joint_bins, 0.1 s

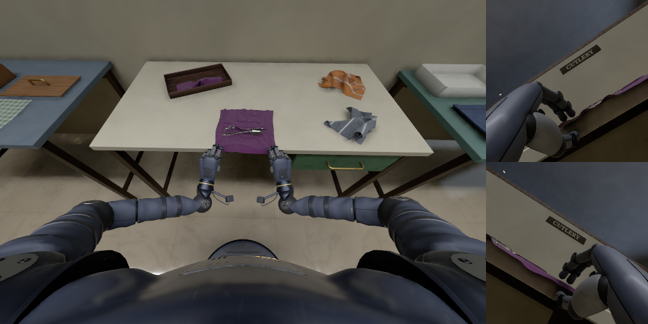R joints 36 37 -97 90 -83 -80 131, 529 -120 836, 94 16 -31, 30 5 95, 19, tips 16 31 123, 23 65 125, 6 65 125, -10 40 65, -21 39 59. L joints 33 35 -92 89 -85 -76 130, 533 101 836, 93 -17 -31, -31 5 -95, 22, tips 15 -28 124, 24 -64 125, 6 -66 125, -10 -40 66, -21 -39 59. Torso joints 705. Base. Head 0 57. Camera 120 0 1402, 54 0 -84, 0 -100 0

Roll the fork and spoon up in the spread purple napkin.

128 128 128 129 128 128 127 41 128 130 128 128 127 128 128 126 128 128 128 128 128 128 128 128 128 128 129 128 128 128 36 128 127 128 128 129 128 128 129 128 128 128 128 128 128 128 128 128 128 128 128 128
